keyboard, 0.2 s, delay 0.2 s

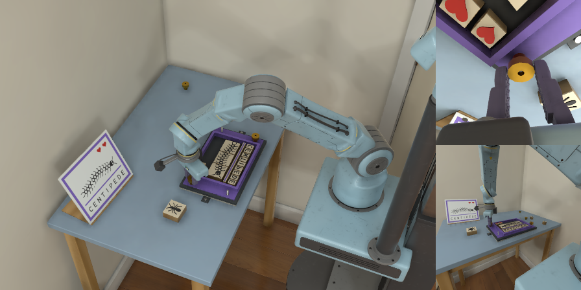R -90 1282 1116, -1 100 1, 60 1 -80, 26. Base. Camera 1331, 0 72 70, 100 0 0

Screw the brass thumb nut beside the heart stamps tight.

> a1 z15
